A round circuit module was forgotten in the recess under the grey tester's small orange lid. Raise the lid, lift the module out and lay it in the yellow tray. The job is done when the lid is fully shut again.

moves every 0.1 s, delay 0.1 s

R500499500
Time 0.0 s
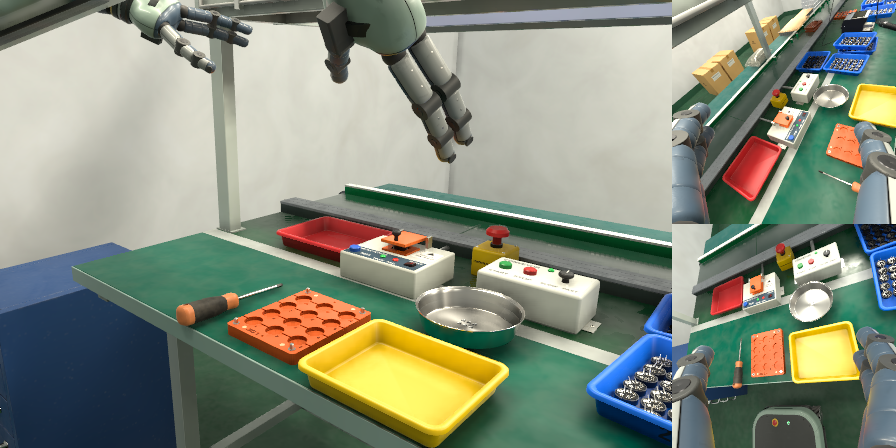C516 R512507380524570567567538436126t500425646i512574647m488574647e474473339 L457493474591541493478533408126t500575645i512426647m488426647e386476461

hold
L500499500
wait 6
R500500502t500501500i500499500m500499500
R500503508499499499500t500512500i500488500m500488500
R502507517497498499500
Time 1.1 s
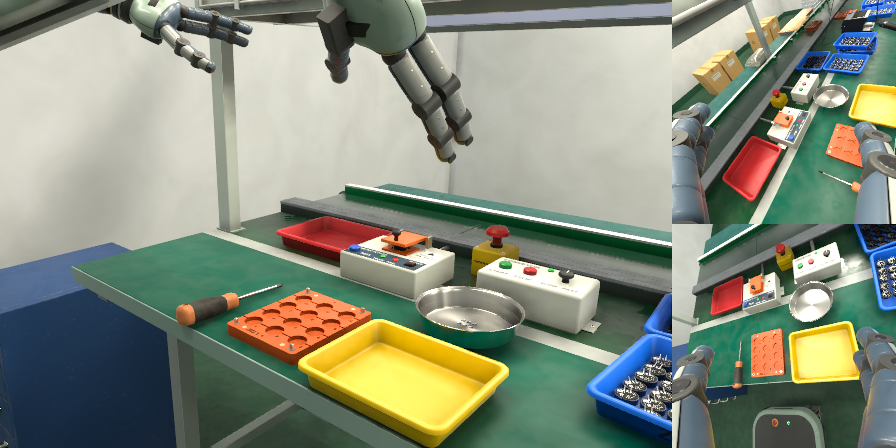C516 R512507380524570567567538436126t500425646i512573647m488573647e474473339 L457493474591541493478533408126t500575645i512426647m488426647e386476461

R504514530495497498500t500510499i500490499m500490499
R506519541493495497500t500507499i500490499m500490499
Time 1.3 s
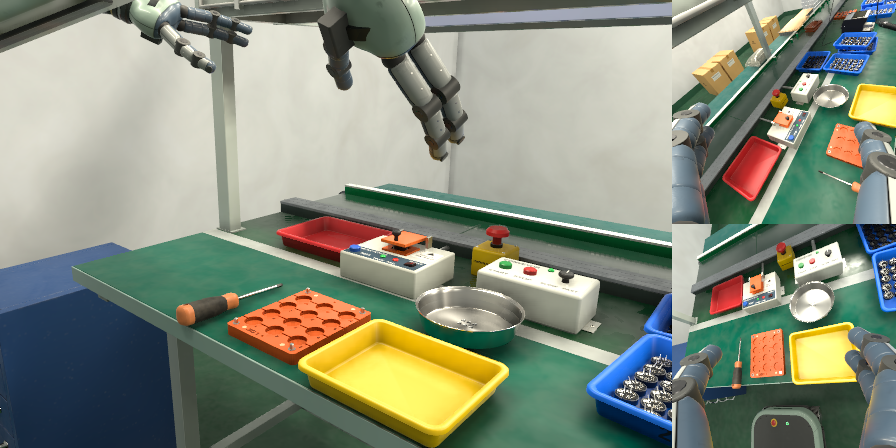C516 R513509382524571567568537436112t500435646i512564647m488564647e474474341 L457493474591541493478533408126t500575645i512426647m488426647e386476461

R506524550491494496500t500506500i500489500m500489500
R507526555490494495500t500506500i500488500m500488500
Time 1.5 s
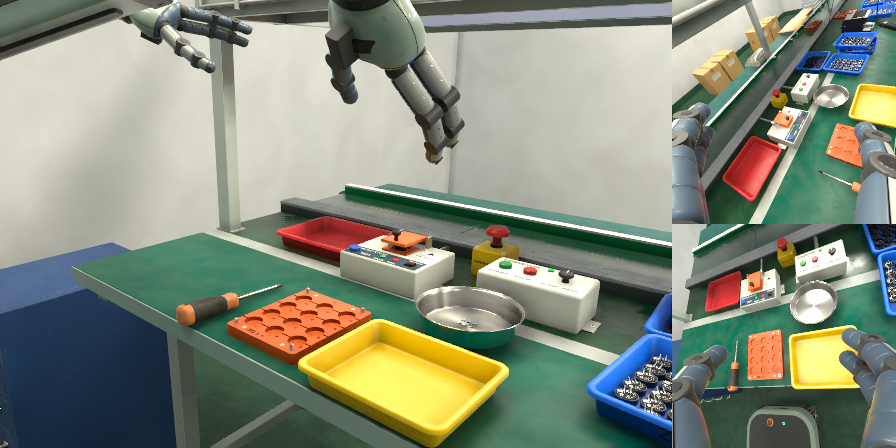C516 R514512389523573564570533437102t500439645i512558647m488558647e476475347 L457493474591541493478533408126t500575645i512426647m488426647e386476461

R507528558490494495500t500506500i500495500m500495500
R507528559490493495500t500507500i500495500m500495500
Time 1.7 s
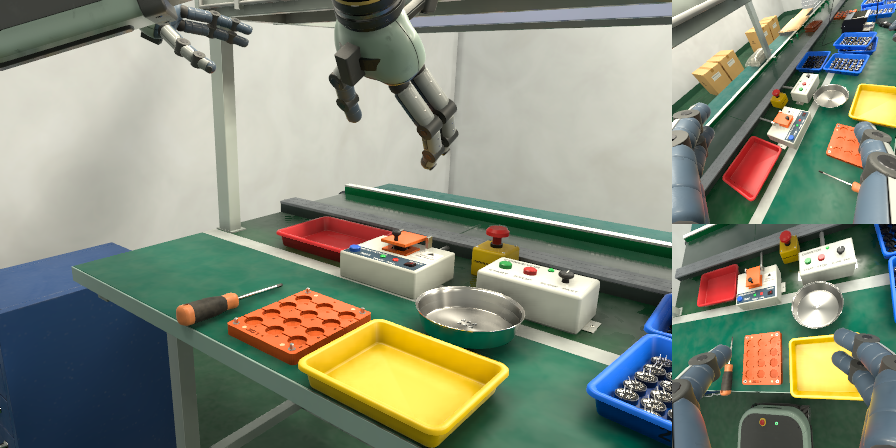C516 R515517398523576561573527438091t500443646i512551647m488551647e478477356 L457493474591541493478533408126t500575645i512426647m488426647e386476460

R507529558490493495500t500508500
R508529558490493495500t500500501i500496500m500496500
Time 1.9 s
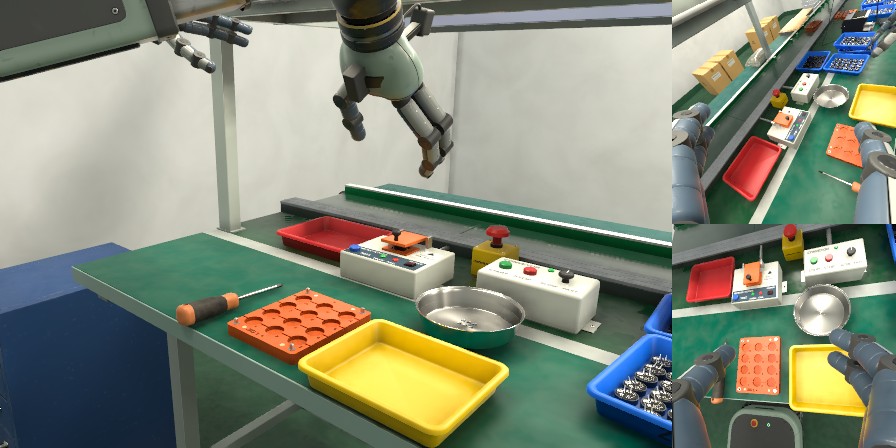C516 R517522408523579557577522439085t500447646i512549647m488549647e480480366 L457493474591541493478533408126t500575645i512426647m488426647e386476460

R508529558491494495500t500508501i500489500m500489500
R508529558490494495500t500503500i500499500m500499500
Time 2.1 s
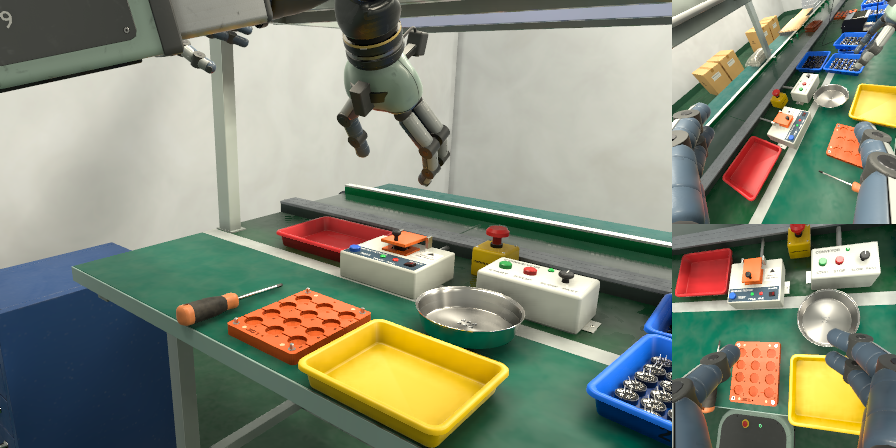C516 R518528419522582553580516442079t500450646i512546647m488546647e482482377 L457493474591542493478533408126t500575645i512426647m488426647e386476460

R508530557490493495500i500499500m500499500
R508530557490493495500i500504500m500504500
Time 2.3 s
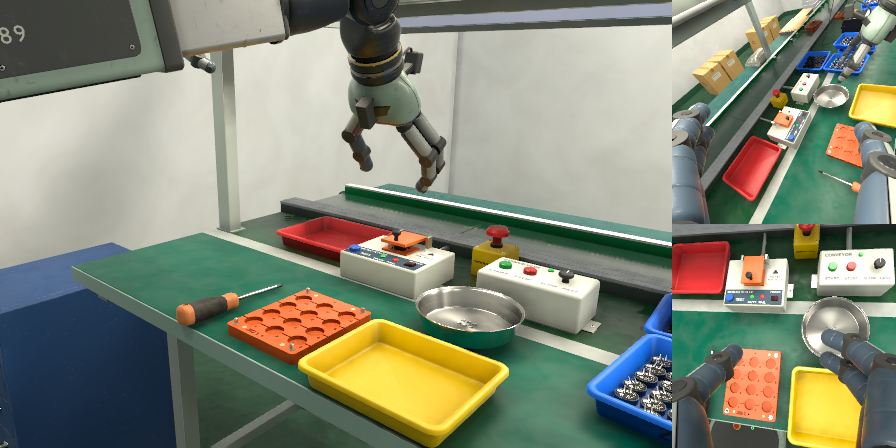C516 R520533429523585548582510444070t500454646i512541647m488541647e484485388 L457493474591542493478533408126t500575645i512426647m488426647e386476460

R508531556491493495500
R508532556491494496500
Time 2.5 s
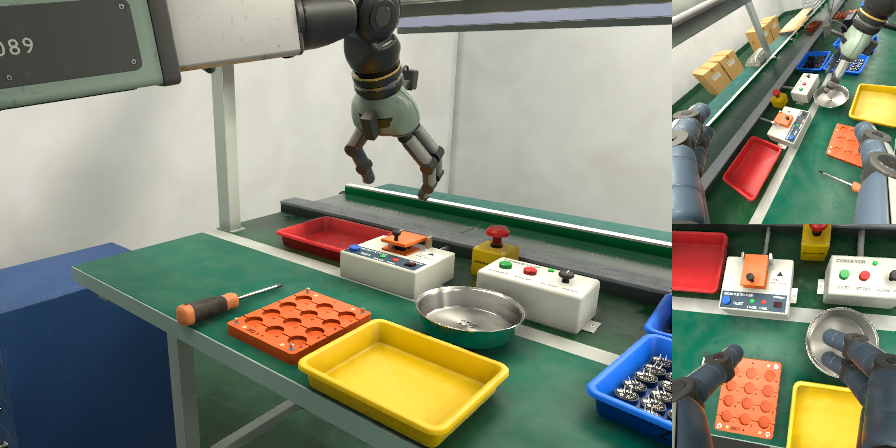C516 R522539439523587544585504447073t500453646i512543647m488543647e487489399 L457493474591541493478533408126t500575645i512426647m488426647e386476460

R509532554491494496500
R509532551491494496500i500501500m500501500
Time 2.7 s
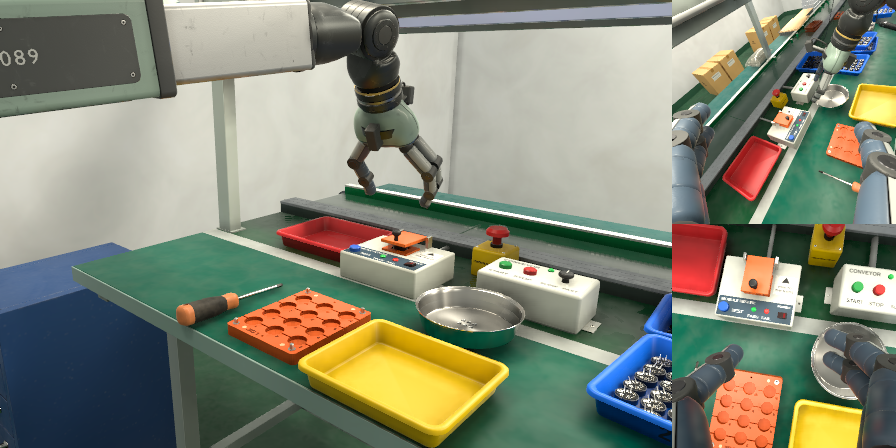C516 R524545449524589540587499451074t500453646i512545647m488545647e489492410 L457494474591541493478533408126t500575645i512426647m488426647e386476460

R509529543492494496500
R508525535493495496500
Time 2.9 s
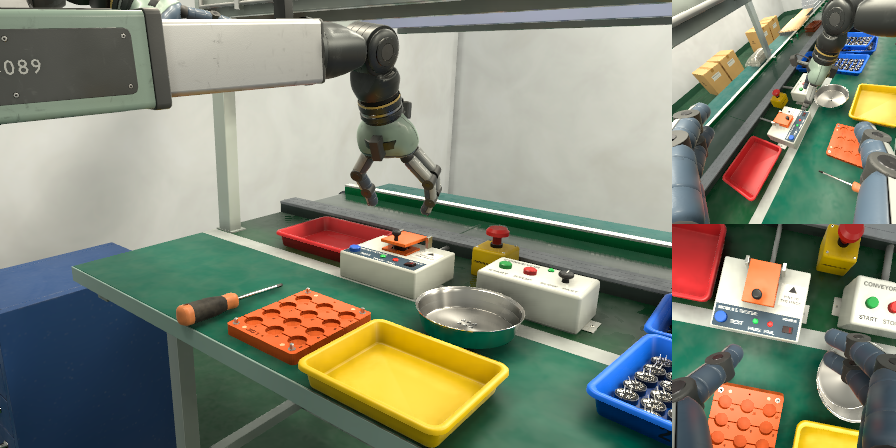C516 R525551458524590535589494454075t500453646i512545647m488545647e492496420 L457494474591541493478533408126t500575645i512426647m488426647e386476460

R507520525495496497500
R506515517496498498500
